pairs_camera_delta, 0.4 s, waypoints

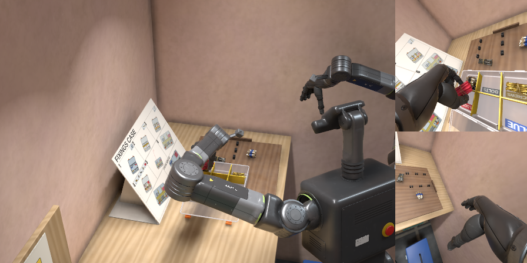R 440 -103 1872, 1 84 55, -44 -49 75, 96, tips 15 -12 123, 21 106 124, 4 106 125, -13 107 122, -28 104 102. L 34 121 1862, 0 82 58, 44 52 -73, 17, tips 15 -24 124, 15 -68 126, 7 -45 63, -10 -43 56, -22 -42 51. Camera 1221, -1 -84 -55

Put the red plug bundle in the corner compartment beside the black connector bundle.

R: position x=+0 y=+0 z=+0 rotation rx=+0.0 ry=+0.1 rz=+0.0 | L: position x=-24 y=+18 z=-14 rotation rx=-0.4 ry=-4.8 rz=-2.8 grip=-15 thumb thumb_x=+1 thumb_y=-11 thumb_z=-3 index index_x=+1 index_y=+11 index_z=-3 middle middle_x=+0 middle_y=+0 middle_z=+0 ring ring_x=+0 ring_y=+0 ring_z=+0 little little_x=+0 little_y=+0 little_z=+0
